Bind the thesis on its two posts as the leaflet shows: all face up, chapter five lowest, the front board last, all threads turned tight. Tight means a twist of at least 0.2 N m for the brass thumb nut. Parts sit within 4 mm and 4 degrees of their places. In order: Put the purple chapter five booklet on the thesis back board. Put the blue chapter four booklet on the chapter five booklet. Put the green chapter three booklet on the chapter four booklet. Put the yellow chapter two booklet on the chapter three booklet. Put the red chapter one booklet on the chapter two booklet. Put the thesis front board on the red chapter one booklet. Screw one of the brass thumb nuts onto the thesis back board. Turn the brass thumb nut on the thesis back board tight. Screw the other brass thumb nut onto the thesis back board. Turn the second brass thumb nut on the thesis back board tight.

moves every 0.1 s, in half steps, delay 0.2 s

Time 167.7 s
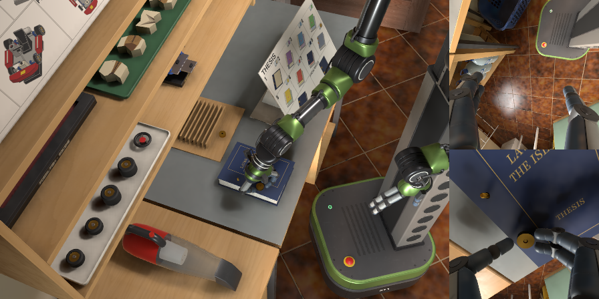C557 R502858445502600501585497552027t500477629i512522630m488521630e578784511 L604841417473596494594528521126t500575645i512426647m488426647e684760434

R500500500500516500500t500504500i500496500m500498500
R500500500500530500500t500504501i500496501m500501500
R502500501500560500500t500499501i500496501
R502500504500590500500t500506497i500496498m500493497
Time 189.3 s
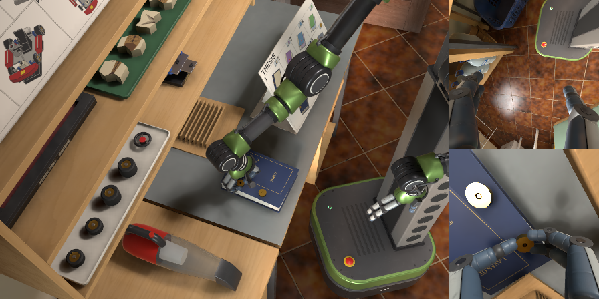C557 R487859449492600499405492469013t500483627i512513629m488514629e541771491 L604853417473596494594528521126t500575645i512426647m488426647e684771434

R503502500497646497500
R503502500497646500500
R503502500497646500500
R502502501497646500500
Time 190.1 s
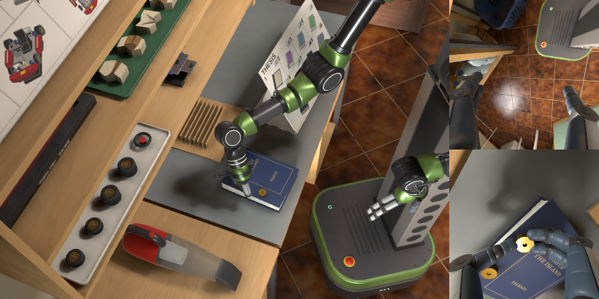C557 R487859449499600509479492597013t500483627i512513629m488514629e558788505 L604853417473596494594528521126t500575645i512426647m488426647e684771434

R503502503497638503500
R502502501497604503500
R503502500497560503500
hold
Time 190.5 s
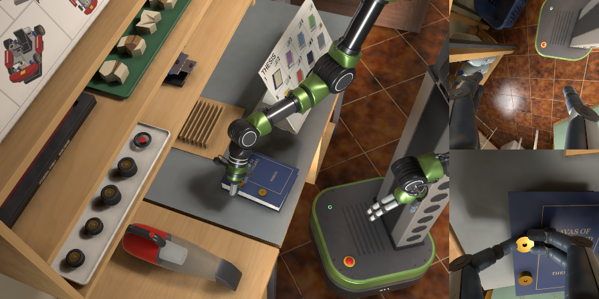C557 R487859449505600507556491582013t500483627i512513629m488514629e566791507 L604853417473596494594528521126t500575645i512426647m488426647e683771434

hold
hold
R502500501
Rt500509496i500492496m500490495
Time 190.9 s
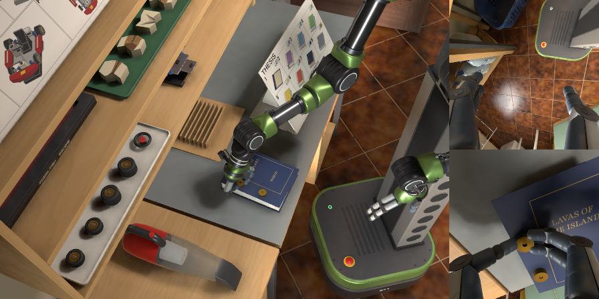C557 R487859449505600505569493572013t500483627i512513629m488514629e567792508 L604853417473596494594528521126t500575645i512426647m488426647e684771434

Rt500502499i500498499m500498499
R502496501499494502500t500499500i500501500m500501500
R503490500496480505500t500498500i500502500m500502500
R503486500495456506500t500497500i500503500m500503500
R503488500495420503500t500494500i500508500m500507500
R503492500496390502500t500491501i500512500m500510500
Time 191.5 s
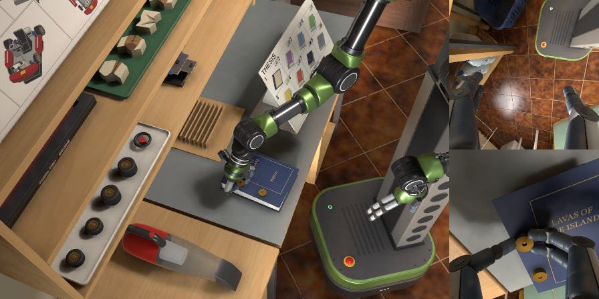C557 R487858449504600504565494576018t500480628i512515630m488516630e567792509 L604853417473596494594528521126t500575645i512426647m488426647e684771434

R500496500497370500500t500492501i500509500
R500498497497362500500t500498501m500504500
R500498497497358500500t500501501i500501501m500501501
R501498498498356499500
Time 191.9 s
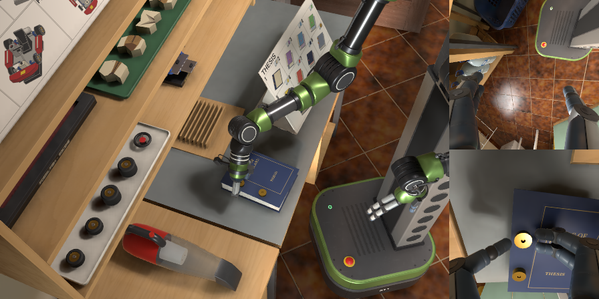C557 R487857449500600504509496599037t500471629i512526630m488525630e561790508 L604853417473596494594528521126t500575645i512426647m488426647e684771434

R503496500500356497500
R502496501501356498500
R503496503503356500500
R503496503502358501500
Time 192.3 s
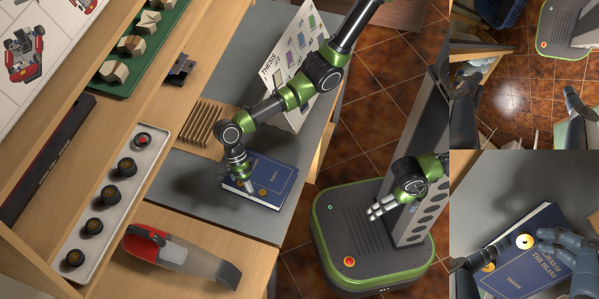C557 R487857449497600503433496574036t500473629i512526631m488526631e549781501 L604853417473596494594528521126t500575645i512426647m488426647e684771434

R506496502503358503500
R506496502503358503500
R505496504502356501500
R503496503502356501500
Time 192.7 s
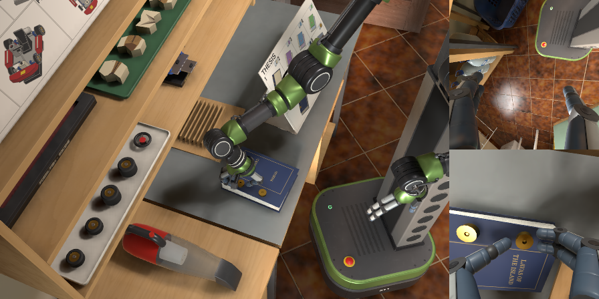C557 R487857449493600500400493501036t500473629i512526631m488526631e542773493 L604853417473596494594528521126t500575645i512426647m488426647e684771434

R502498504503356500500
R502498504503356500500
R500498503504356498500
R500498503507356498500
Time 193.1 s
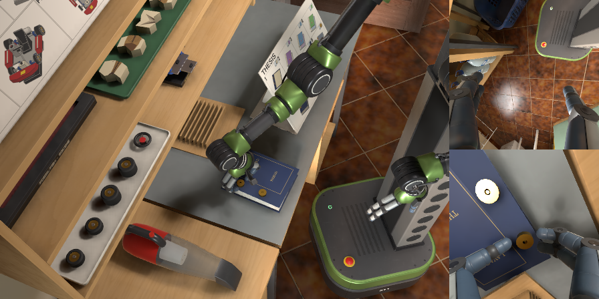C557 R487857449495600494432493427036t500473629i512526631m488526631e543771488 L604853417473596494594528521126t500575645i512426647m488426647e684771434

R502498501507358501500
R502500501507358504500
R500498503505356504500
R500498503503356503500
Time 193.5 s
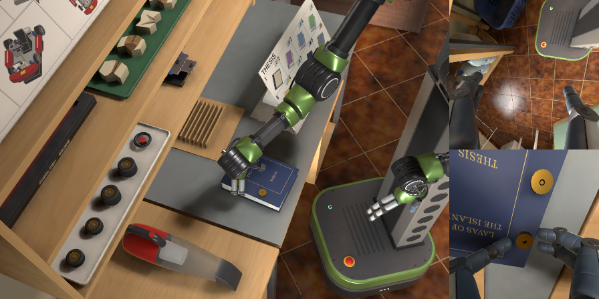C557 R487857449501600495507495400036t500473629i512526631m488526631e552778489 L604853417473596494594528521126t500575645i512426647m488426647e684771434

R500498503503356503500
R500498503500356503500
R500498503499356504500
R499498502497358503500
